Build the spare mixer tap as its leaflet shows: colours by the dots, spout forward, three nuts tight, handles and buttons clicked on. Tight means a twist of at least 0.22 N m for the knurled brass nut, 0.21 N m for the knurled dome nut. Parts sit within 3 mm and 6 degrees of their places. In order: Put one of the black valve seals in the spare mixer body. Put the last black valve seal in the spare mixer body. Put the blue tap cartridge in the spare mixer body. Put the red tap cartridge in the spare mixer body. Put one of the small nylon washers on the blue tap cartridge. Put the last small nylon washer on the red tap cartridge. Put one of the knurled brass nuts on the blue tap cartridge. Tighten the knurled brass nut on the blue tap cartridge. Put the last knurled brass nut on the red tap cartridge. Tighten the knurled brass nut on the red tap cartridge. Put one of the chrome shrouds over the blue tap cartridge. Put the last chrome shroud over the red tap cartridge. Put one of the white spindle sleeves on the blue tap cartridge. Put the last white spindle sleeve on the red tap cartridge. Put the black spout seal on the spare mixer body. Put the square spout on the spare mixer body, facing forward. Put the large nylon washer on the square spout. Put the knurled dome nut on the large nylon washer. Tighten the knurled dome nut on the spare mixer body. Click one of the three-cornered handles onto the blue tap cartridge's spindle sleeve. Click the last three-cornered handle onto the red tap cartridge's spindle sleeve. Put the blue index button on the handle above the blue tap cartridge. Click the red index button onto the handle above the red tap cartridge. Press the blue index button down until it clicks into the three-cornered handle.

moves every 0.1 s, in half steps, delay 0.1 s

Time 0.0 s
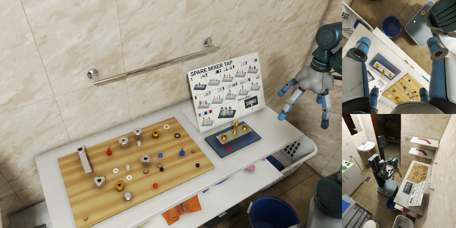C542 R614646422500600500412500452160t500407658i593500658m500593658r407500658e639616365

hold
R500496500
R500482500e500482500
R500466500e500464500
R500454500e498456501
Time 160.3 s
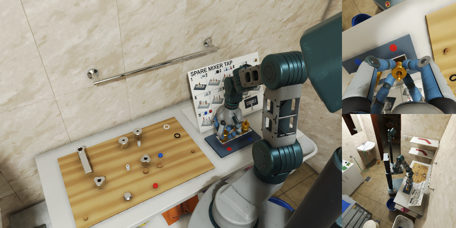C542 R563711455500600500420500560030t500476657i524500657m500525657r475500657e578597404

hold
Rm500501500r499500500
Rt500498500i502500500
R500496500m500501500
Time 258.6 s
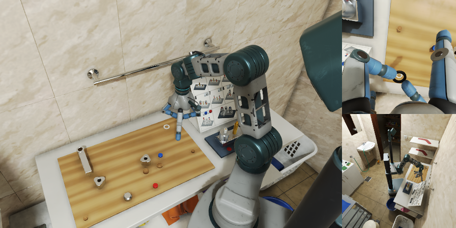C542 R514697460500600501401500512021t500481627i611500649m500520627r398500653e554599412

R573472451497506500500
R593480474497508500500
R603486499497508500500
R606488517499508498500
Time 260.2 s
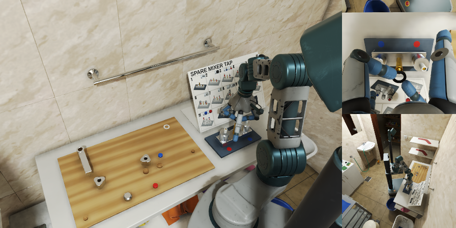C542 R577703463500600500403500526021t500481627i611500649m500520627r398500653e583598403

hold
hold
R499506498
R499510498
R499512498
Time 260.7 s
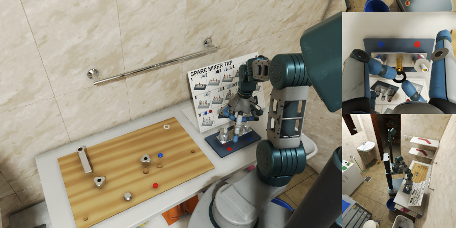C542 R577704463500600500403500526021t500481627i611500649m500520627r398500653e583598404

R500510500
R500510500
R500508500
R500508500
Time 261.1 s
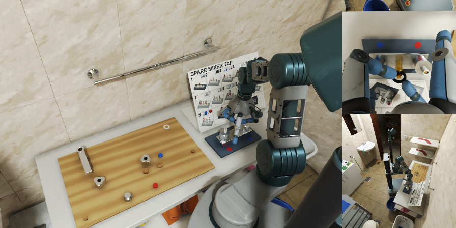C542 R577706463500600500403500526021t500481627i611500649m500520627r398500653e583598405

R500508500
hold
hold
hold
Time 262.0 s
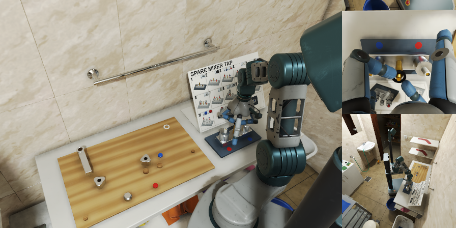C542 R577708463500600500403500526021t500480628i611500649m500520627r398500653e583599406

R500508500
R500508500
R500510500
R500510500
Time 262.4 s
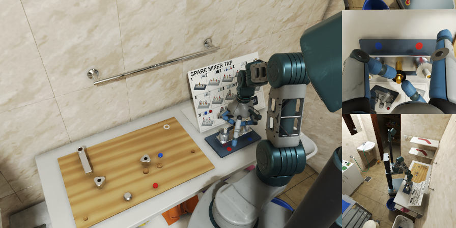C542 R577710463500600500403500526020t500480628i611500649m500520627r398500653e583599407

R500508500
R500504500t500503498m500497498
hold
hold
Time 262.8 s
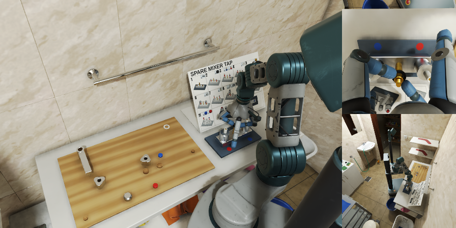C542 R577711463500600500403500526020t500480628i611500649m500520627r398500653e583600408

R500514500
R500526500
R500532500
R500532500
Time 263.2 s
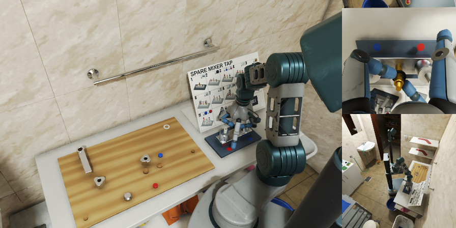C542 R577714463500600500403500526020t500481628i611500649m500520627r398500653e582601410

R500532500
R500532500
R499526498
R499516498
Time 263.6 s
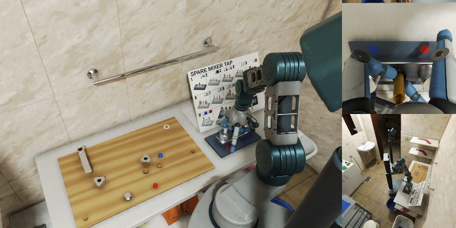C542 R577721463500600500403500526020t500481628i611500649m500520627r398500653e582603414

R500508500
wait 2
Rt500501499m500498499
Rt500500501m500499500
Rt500498500m500502500
Rt500495500m500505500
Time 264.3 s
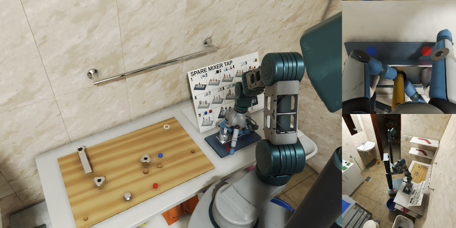C542 R577723463500600500403500526020t500481627i611500649m500520627r398500653e582604416

Rt500489500i504500497m500510500r494500497
Ri507500495r488500493
Ri509500492m500506501r486500491
Rt500497500i506500495m500502500r487500491
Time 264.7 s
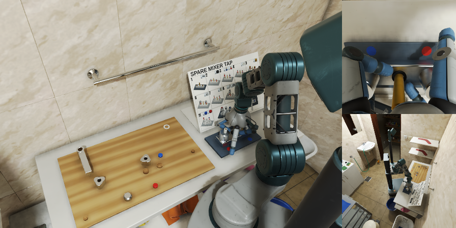C542 R577723463500600500403500526039t500471627i616500645m500529627r390500649e582604416

R500496500i506500495r489500492
R500490500t500499500i504500496m500499500r493500494
R499478498t500501500r496500496
R499468498
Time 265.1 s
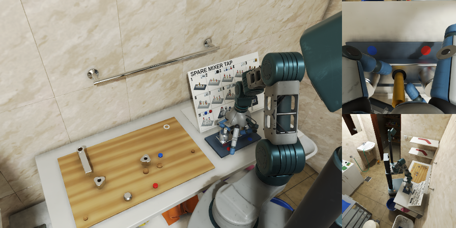C542 R577722463500600500403500526042t500469628i623500639m500530627r378500640e582603415

R500462500i501500499
R501460502t500501500r499500499
R500470500
R500486500
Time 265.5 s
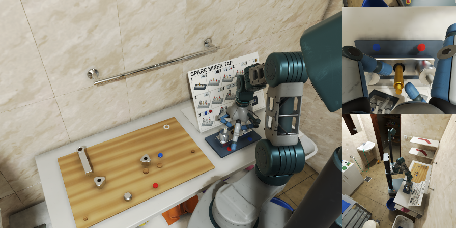C542 R577714463500600501403500526040t500470628i624500638m500529627r376500639e582600410

hold
hold
hold
Rt500498504i499500501m500502504r501500501
Rt500486518i492500507m500515519r508500507
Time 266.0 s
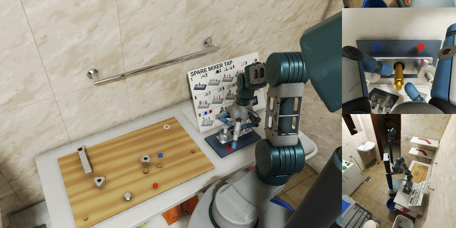C542 R577713463500600500403500526040t500470628i624500638m500529627r376500638e582600409

Rt500467528i481500514m500538530r519500514
Rt500449524i474500516m500552525r526500516
Rt500453511i477500513m500544513r523500513
hold
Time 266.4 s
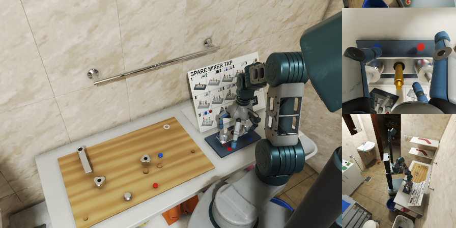C542 R577713463500600500403500526127t500426659i603500653m500572659r397500653e582600409

Rt500489498m500515498
Rt500497499i498500501
Rr501500500
R500488500t500511500i488500500m500489500r512500500
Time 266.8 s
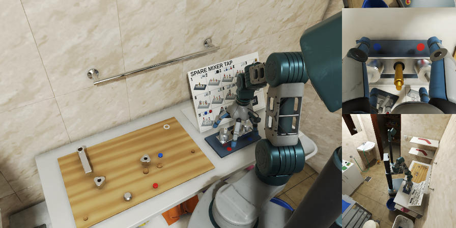C542 R577713463500600500403500526160t500407658i594500658m500592658r406500658e582600409

R500468500m500488500r512500500
R497444500t500510499i490500499m500489499r511500499
R497422500t500510499i490500499m500490499r510500499e508486457
R492406499t500511500i489500500m500489500r511500500e507486452
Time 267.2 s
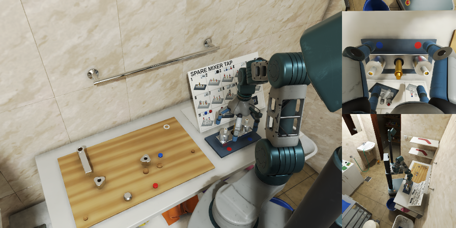C542 R576704463500600501403500526141t500419658i581500658m500580658r419500658e583598405

R482398496t500512500i489500500m500488500r512500500
R461400494t500512500i488500500m500488500r512500500
R440410489t500511500i489500500m500488500r512500500
R421432486497500500500t500512500i489500500m500488500r512500500
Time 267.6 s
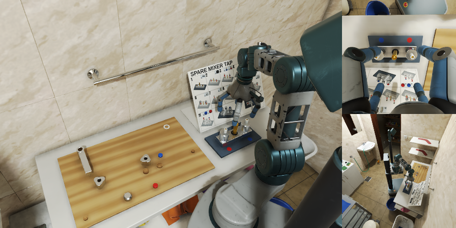C542 R571683462500600501403500526112t500435658i568500658m500566658r433500658e583595395

R402458485t500512500i489500500m500488500r512500500
R391482483t500512500i488500500m500488500r512500500
R389500480t500512500i488500500m500488500r512500500
R390512478t500512500i488500500m500488500r512500500
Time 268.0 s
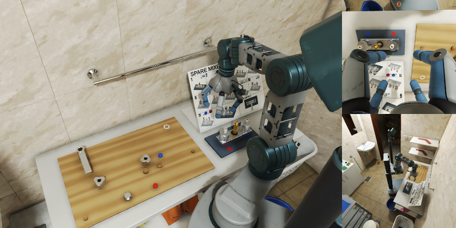C542 R550676459501600500404500526083t500450658i554500658m500552658r447500658e578594393

R390518478t500512500i488500500m500488500r512500500
R389520480t500511500i487500500m500487500r513500500
R389520480501502502500t500506500i488500500m500494500r506500500
R390520481t500503500i494500500m500495500r506500500
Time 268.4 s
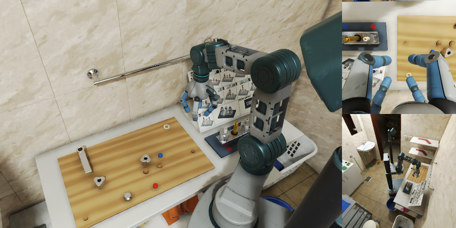C542 R527679454501600500404501527053t500465658i540500658m500537658r462500658e569594398

R391518480t500502499i497500499m500497499r503500499
R391518480498500501500t500506498i493500497m500490497r509500497e441512531
R391520480t500501500i498500500m500499500r502500500
R393520479t500498501
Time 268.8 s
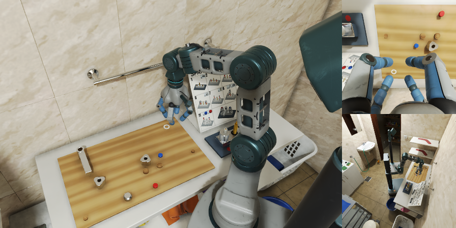C542 R503684450501600500404501528042t500469656i532500656m500531656r468500656e556595404

R391520480
R391520480
R391520480
R391518480
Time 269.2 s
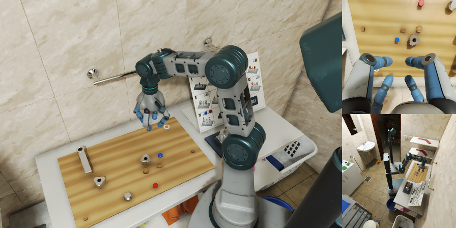C542 R480688446501600499404501528048t500466658i533500658m500533657r467500657e540599409

R391520480501502502500
R391520480
R391520480
R391520480e412538505
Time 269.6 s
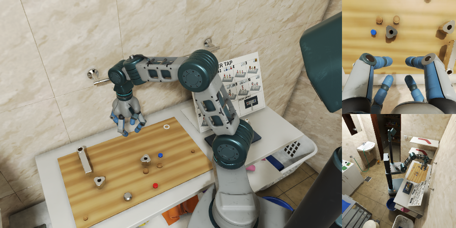C542 R457692441501600500404501529048t500466658i533500658m500533657r467500657e521604412

R391520480e412544502
R391520480e410546499
R391520480
R391520480
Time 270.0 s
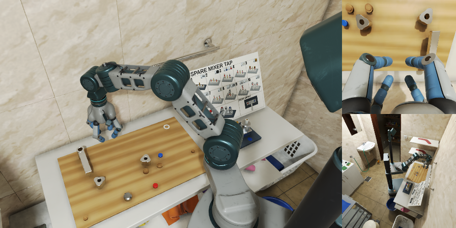C542 R434696437501600499404501529048t500466658i533500658m500534657r467500658e501613412

R397518481
R408520483
R423526487
R446528490
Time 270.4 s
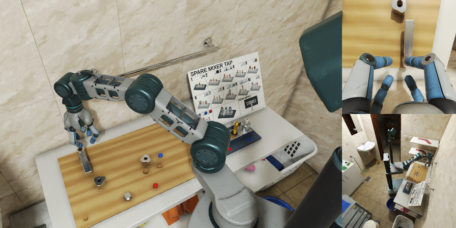C542 R413701433501600499404501528048t500466658i533500658m500534657r467500657e482624410

R469530495
R487522499
R496510501
hold
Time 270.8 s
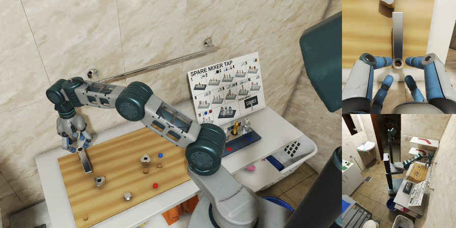C542 R407706432500600500404500529048t500466658i533500658m500534657r467500658e474630409

hold
hold
R501512502
R503526500
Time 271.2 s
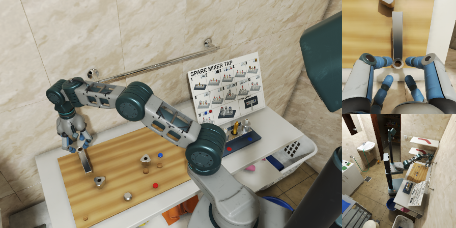C542 R407706432500600500404500528048t500466658i533500658m500534657r467500658e474630409

R504532499
R502530499
R503532500
R501538502
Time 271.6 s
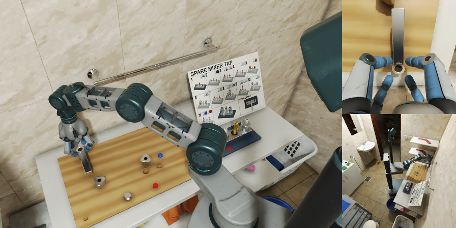C542 R407713432500600500404500528048t500466658i533500658m500534657r467500658e474632409

R501540502e496522505
R500536500e498520504
R499528498e497516502
R499518498
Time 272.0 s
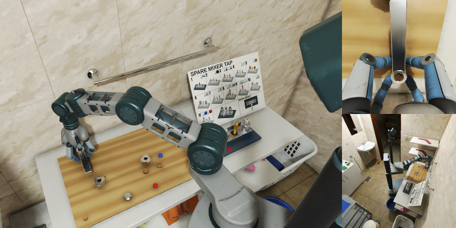C542 R407721432500600500404500528048t500466658i533500658m500534657r467500658e473636410

hold
hold
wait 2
Rt500506500i495500500m500495500r505500500
hold
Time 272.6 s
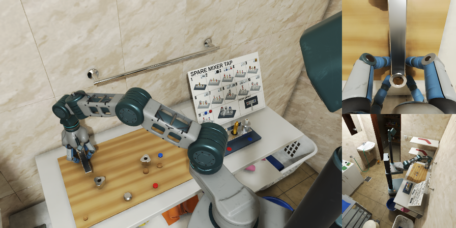C542 R407722432500600500404500528048t500466658i533500658m500534657r467500658e473637410

Rt500506500i494500500m500495500r505500500
Rt500506500i494500500m500495500r505500500
Rt500506500i495500500m500495500r505500500
Rt500506500i494500500m500495500r505500500
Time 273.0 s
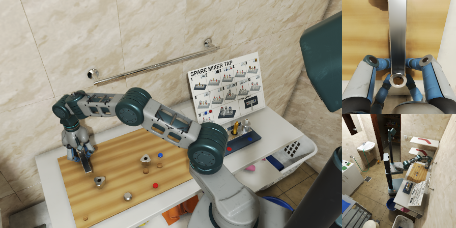C542 R407722432500600500404500528035t500474658i527500658m500528657r473500658e473637410

Rt500500499i494500500m500495500r505500500
Ri494500500m500495500r501500500
Rt500503499i498500499m500499500r502500499
R500496500t500513495i485500492m500487493r515500492
R501488502t500521490i473500483m500475485r528500484
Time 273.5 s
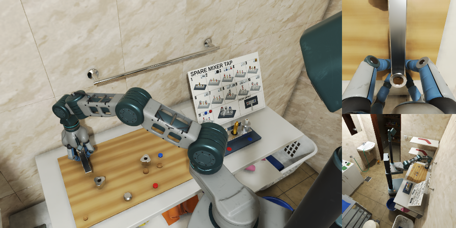C542 R407722432500600500404500528029t500475658i523500659m500523658r475500658e473637410

R498476501t500524487i467500479m500468480r534500480
R498466501t500526486i465500476m500466478r536500477
R498462501t500525486
R500462503r535500478
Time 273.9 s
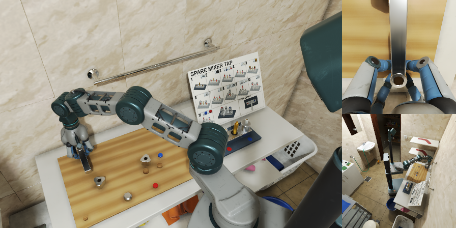C542 R407718432500600500404500528024t500478657i521500657m500521657r478500657e473635410

R500462503
R498462501
R500462500
R502466499
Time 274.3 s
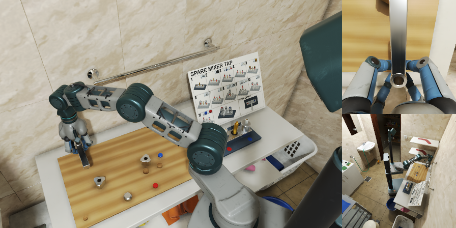C542 R407711432500600500404500529024t500478657i521500657m500521657r478500657e474632409

R500476500
hold
R500498500
hold
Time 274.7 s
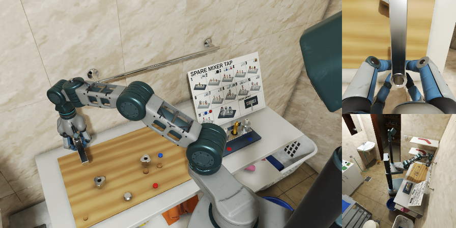C542 R407706432500600500404500528024t500478657i521500657m500521657r478500657e475630409

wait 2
R520496503
R542494507
R567490513
R582488514
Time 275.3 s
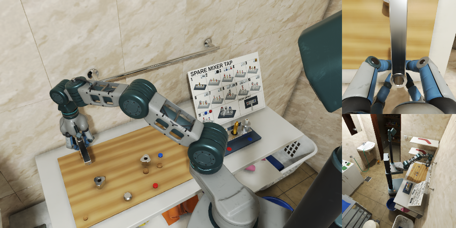C542 R411706433500600500404500529024t500478657i521500657m500521657r478500657e479627410

R596488517497498500500e583456519
R603488519e587460518
R607488521498498497500t500524487i465499476r535499478
R606486519498498497500
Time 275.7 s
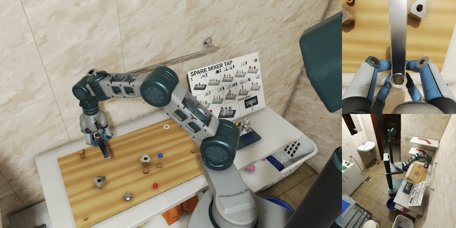C542 R431704437499600500404499528024t500478657i521500657m500521657r478500657e496617413

R606486519498498497500
R609486520498498497500
R607488521
R606488519496496498500i465499476r535499478
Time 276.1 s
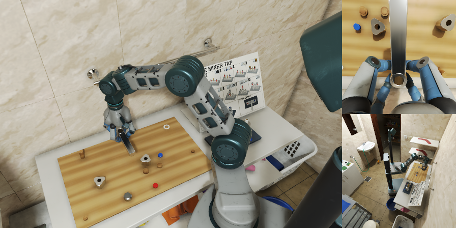C542 R453701441500600500404500526024t500478657i521500657m500521657r478500657e514609413

R606486519i465499476r535499478
R606486519i465499476r535499478
R606486519499498498500i465499476r535499478
R606488519498496497500i465499476r535499478
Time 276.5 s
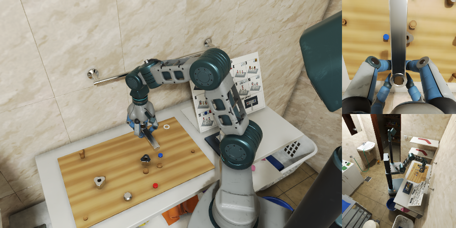C542 R476699445500600499403501525024t500478657i521500657m500521657r478500657e532602413

R606488519i464499476r535499478
R606488519498498497500i464499476r535498478
R606486519i464498476r535498478
R607486521499498498500i464498476r535498478
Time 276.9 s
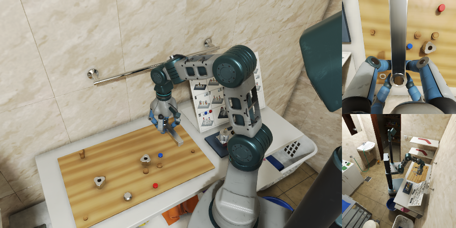C542 R499697449501600498403502522024t500478657i521500657m500521657r478500657e547598410

R606488519499496498500i464498476r535498478
R606488519i464498476r535498478e561498482
R606488519498498497500i464498476r535498478
R607488521i464498476r535498478
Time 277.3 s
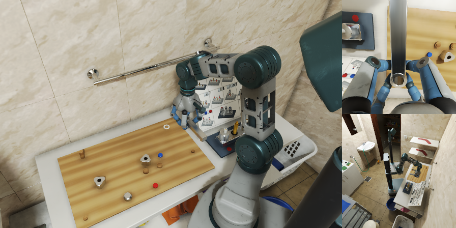C542 R521694453502600498402502520024t500478657i521500657m500521657r478500657e562596405

R604488521499498498500i464498476r535498478
R606486519499498498500i464498475r535498478
R607486518499498498500i464498475r535498478
R604488521499498498500i464498475m500466477r535498478
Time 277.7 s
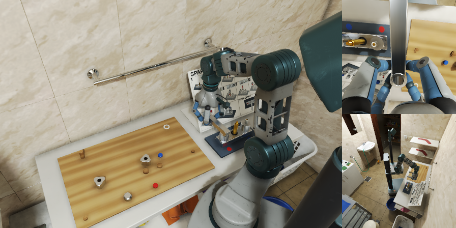C542 R544692457502600497402503519024t500478657i521500657m500521657r478500657e572596401

R600490519i464498475r535498478
R596490517499498498500i464498475r535498478
R583496516i464498475r535498478
R567506513i464498475r535498478
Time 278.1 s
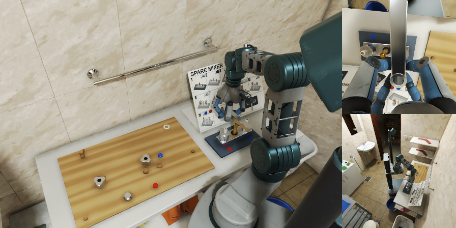C542 R566689461502600496401503517024t500478657i521500657m500521657r478500657e579596399

R541516509i464498475r535498478
R522522504i464498475r535498478
R508514501i464498475r535498478
Ri464498475r535498478
